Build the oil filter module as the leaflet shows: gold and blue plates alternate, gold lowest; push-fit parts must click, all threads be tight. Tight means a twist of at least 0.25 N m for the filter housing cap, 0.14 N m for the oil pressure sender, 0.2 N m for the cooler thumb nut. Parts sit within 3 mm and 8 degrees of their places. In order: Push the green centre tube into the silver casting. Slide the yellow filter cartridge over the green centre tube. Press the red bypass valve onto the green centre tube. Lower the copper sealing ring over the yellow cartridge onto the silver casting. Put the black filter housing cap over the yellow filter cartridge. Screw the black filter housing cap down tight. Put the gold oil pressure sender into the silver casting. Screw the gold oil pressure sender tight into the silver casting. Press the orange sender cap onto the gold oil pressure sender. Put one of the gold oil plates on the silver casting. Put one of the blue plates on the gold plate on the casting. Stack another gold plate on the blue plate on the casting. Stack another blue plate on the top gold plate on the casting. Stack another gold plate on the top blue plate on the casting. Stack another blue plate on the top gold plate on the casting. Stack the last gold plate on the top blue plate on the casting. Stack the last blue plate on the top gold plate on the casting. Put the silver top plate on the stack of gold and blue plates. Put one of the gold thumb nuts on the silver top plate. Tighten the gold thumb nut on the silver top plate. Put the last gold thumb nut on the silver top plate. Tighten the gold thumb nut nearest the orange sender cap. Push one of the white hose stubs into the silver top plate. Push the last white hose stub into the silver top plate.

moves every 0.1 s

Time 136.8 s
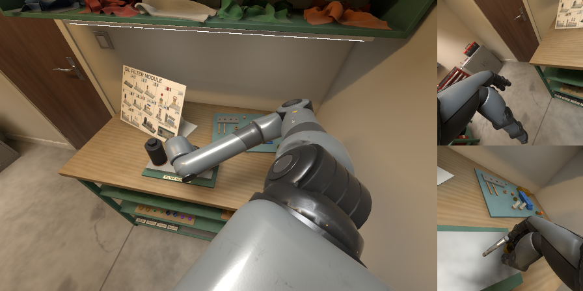C548 R490643351501600500572500569027t517526623i525568624m506571624r487542558e556573343 L365592263501600500574499433096t517513622i529394623m506393625r482393621e405595175 E452548

R500500499500451501500t499491500m500501501r500498508e525469498
R500500499500449501500t499493500i500502500r500499506
R500500498500448500500r500500504
R500500498500448500500t500501500i500501500r500500503
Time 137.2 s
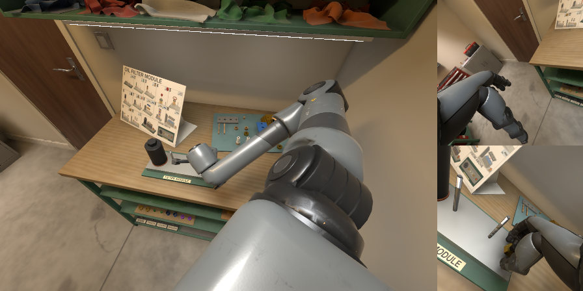C548 R489643351501600500505500600037t516518623i526572624m506571624r487541565e567559341 L365592263501600500574499433096t517513622i529394623m506393625r482393621e404595175 E452548

R500500499500449501500t501508499i500499500m500498499r500500501
R500500499500449501500t501515498i500495499m500495498r500500497
R500500498500448501500t502519496i499492499m500493498r500500497
R500500498500452501500t500496501i500501501m500503501r500500501
